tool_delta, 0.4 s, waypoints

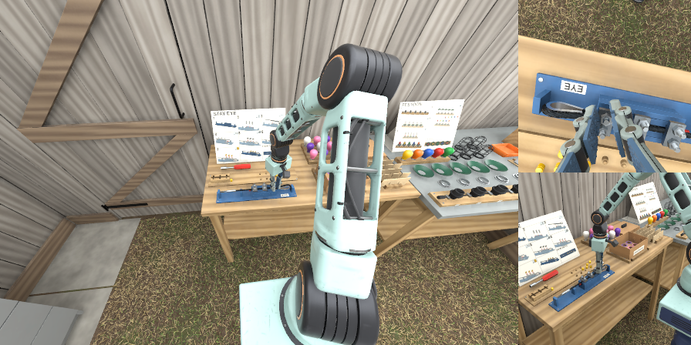R 79 645 521, 0 100 1, -84 1 -54, 16. Base. Camera 726, 0 73 69, 100 0 0

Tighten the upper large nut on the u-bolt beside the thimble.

R496506500499501599492
